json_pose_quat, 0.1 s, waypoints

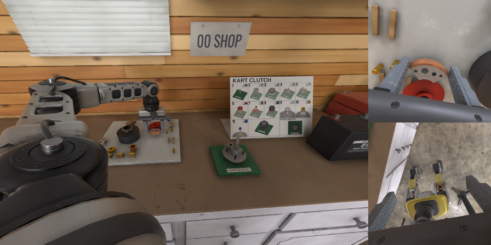R 326 -103 433, 0 0 -100, 0 -100 0, 110. L 339 578 46, 0 0 -100, -81 59 0, 62. Base. Head 50 33. Camera 97 68 446, 54 64 -54, 77 -64 0
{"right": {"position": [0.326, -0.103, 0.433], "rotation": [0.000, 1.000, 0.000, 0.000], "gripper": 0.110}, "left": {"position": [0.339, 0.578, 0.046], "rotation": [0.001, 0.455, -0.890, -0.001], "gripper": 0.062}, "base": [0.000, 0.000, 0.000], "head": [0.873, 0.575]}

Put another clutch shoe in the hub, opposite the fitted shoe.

{"right": {"position": [0.325, -0.103, 0.433]}, "left": {"position": [0.339, 0.578, 0.067], "rotation": [-0.001, 0.455, -0.890, -0.002], "gripper": 0.052}, "base": [0.000, 0.000, -0.001], "head": [0.865, 0.572]}
